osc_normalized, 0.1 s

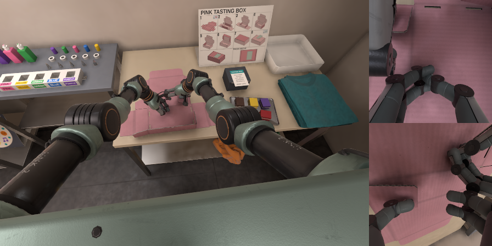R 676 -27 36, 31 42 -85, -15 91 40, 46, tips 0 -33 130, 12 31 130, -12 31 131. L 610 25 16, 2 -44 -90, -100 0 -2, 0, tips 0 -4 140, 12 -2 144, -12 5 137. Base. Camera 114 -10 748, 49 -6 -87, -13 -99 0

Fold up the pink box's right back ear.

[0.002, -0.005, 0.005, 0.000, 0.000, 0.000, 0.27, 0.000, 0.007, -0.004, 0.000, 0.000, 0.000, 0.000, 0.000, 0.000, 0.000, 0.000, 0.000, 0.000, 0.000, 0.000, 0.99, 0.000, 0.000, 0.000, 0.000, 0.000, 0.000, 0.000, 0.000, 0.000, 0.000, 0.000, 0.000]
